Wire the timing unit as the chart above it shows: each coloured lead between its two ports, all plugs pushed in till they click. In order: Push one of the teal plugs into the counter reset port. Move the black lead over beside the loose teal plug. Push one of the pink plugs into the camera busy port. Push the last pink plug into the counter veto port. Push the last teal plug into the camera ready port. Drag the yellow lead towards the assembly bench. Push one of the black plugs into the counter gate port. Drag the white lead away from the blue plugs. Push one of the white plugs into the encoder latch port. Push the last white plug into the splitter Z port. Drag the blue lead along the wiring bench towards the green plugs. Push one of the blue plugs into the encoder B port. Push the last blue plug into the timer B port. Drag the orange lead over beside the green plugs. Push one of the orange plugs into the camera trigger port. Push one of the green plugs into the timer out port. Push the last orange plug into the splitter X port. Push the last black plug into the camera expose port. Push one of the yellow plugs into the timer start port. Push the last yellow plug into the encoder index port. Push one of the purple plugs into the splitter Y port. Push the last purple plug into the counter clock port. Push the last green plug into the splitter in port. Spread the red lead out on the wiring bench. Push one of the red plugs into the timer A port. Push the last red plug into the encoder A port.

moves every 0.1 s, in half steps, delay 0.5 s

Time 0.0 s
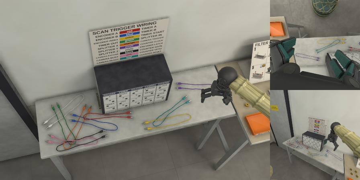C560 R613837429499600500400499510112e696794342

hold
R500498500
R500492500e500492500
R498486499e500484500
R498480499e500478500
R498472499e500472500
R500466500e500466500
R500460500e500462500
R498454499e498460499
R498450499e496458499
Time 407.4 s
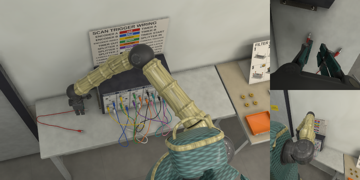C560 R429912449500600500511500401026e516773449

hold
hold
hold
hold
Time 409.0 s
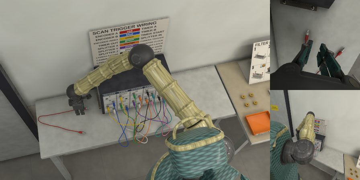C560 R429912449500600500511500401026e516773449

hold
hold
hold
hold
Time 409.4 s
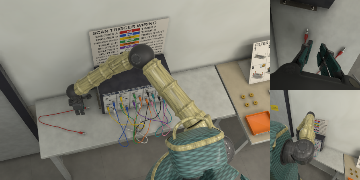C560 R429912449500600500511500401026e516773449

hold
hold
hold
hold
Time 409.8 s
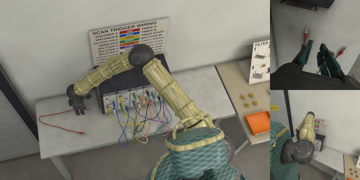C560 R429912449500600500511500401026e516773449

hold
hold
hold
hold
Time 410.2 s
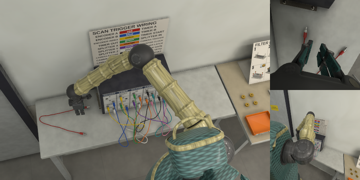C560 R429912449500600500511500401026e516773449

hold
hold
hold
hold
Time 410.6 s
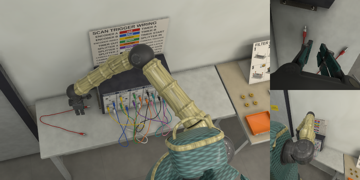C560 R429912449500600500511500401026e516773449

hold
hold
hold
hold
